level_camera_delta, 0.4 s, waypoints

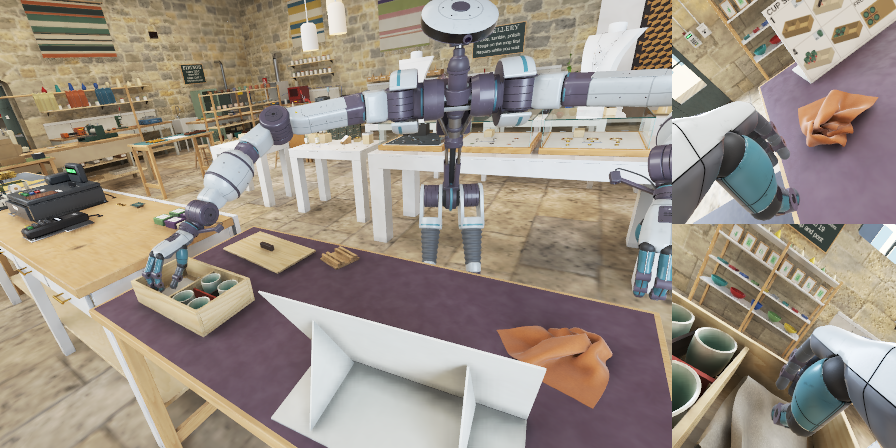R -579 523 892, -21 93 -31, -53 -38 -76, 21, tips 21 37 153, 30 79 154, 6 79 154. L 591 449 599, -1 100 0, 57 1 82, 43, tips 21 -26 153, 30 -90 155, 6 -90 154. Base. Camera 1421, -4 39 92, 99 11 0

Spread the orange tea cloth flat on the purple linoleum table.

R525437501515502490503t500498500i500502500m500502500 L507499498500498500501t500500500i500500500m500500500 B500500500
